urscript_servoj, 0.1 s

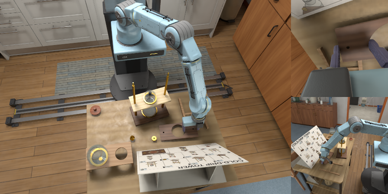R joints -30 67 -8 74 4 29 15, 670 287 754, 25 8 -97, -6 -99 -10, 63. Torso joints 530. Base. Camera 1001 -48 1742, -49 8 -87, 15 99 0
servoj([-0.5224, 1.1729, -0.1357, 1.2849, 0.0714, 0.5003, 0.2601])
rq_move(32)
set_torso([0.530])
set_base([0.000, 0.000, 0.0000])

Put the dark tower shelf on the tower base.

servoj([-0.5231, 1.1660, -0.1367, 1.2882, 0.0696, 0.5049, 0.2588])
rq_move(62)
